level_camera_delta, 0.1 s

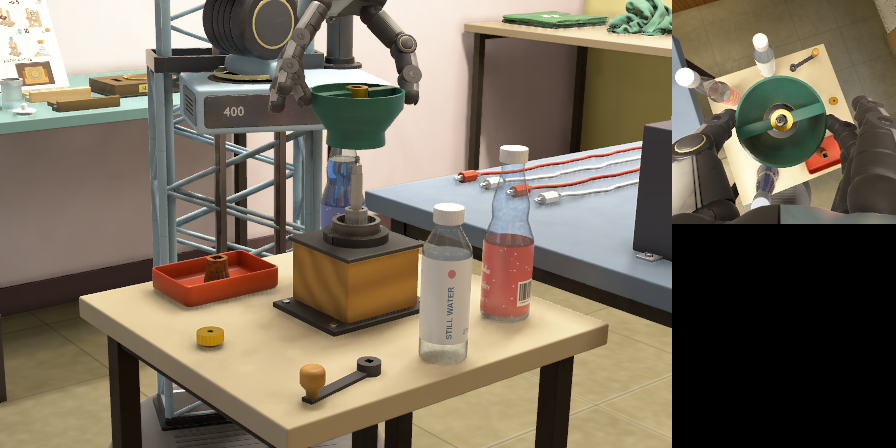R 25 212 1371, 13 86 -49, -96 -1 -27, 114, tips 0 -73 176, 30 97 176, 0 64 178, -30 94 176. Camera 1318, 0 27 96, 100 -1 0

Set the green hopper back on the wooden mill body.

R501530503501499499485t500523502i500500500m500466498r500500500
